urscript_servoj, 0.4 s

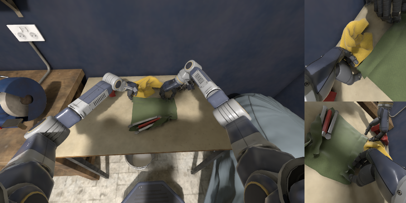R joints 16 67 -53 30 84 -81 -85, 623 -132 821, 0 0 -100, 3 100 0, 28, tips 15 25 124, 21 68 125, 4 68 125, -13 67 122, -28 70 109. L joints 25 61 -73 63 53 -53 7, 648 90 822, 0 0 -100, -89 46 0, 27, tips 15 -25 124, 21 -68 126, 4 -67 125, -13 -67 122, -28 -69 109. Torso joints 545. Base. Head -3 50. Camera 112 -4 1402, 64 -3 -77, -5 -100 0
servoj([0.2796, 1.1658, -0.9289, 0.5289, 1.4687, -1.4208, -1.4752]) # right
rq_move(181) # right
set_thumb([0.015, 0.025, 0.124]) # right
set_index([0.021, 0.068, 0.125]) # right
set_middle([0.004, 0.068, 0.125]) # right
set_ring([-0.013, 0.067, 0.122]) # right
set_little([-0.028, 0.070, 0.109]) # right
servoj([0.4299, 1.0729, -1.2727, 1.0910, 0.9238, -0.9316, 0.1243]) # left
rq_move(183) # left
set_thumb([0.015, -0.025, 0.124]) # left
set_index([0.021, -0.068, 0.126]) # left
set_middle([0.004, -0.067, 0.125]) # left
set_ring([-0.013, -0.067, 0.122]) # left
set_little([-0.028, -0.069, 0.109]) # left
set_torso([0.545])
set_base([0.000, 0.000, 0.0000])
set_head([-0.0543, 0.8716])

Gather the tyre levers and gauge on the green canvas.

servoj([0.2810, 1.1792, -0.9241, 0.5361, 1.4681, -1.4346, -1.4621]) # right
rq_move(184) # right
set_ring([-0.013, 0.068, 0.122]) # right
set_little([-0.028, 0.071, 0.109]) # right
servoj([0.4314, 1.0863, -1.2636, 1.1033, 0.9290, -0.9524, 0.1281]) # left
rq_move(186) # left
set_thumb([0.015, -0.026, 0.124]) # left
set_index([0.021, -0.068, 0.125]) # left
set_ring([-0.013, -0.068, 0.122]) # left
set_little([-0.028, -0.070, 0.109]) # left
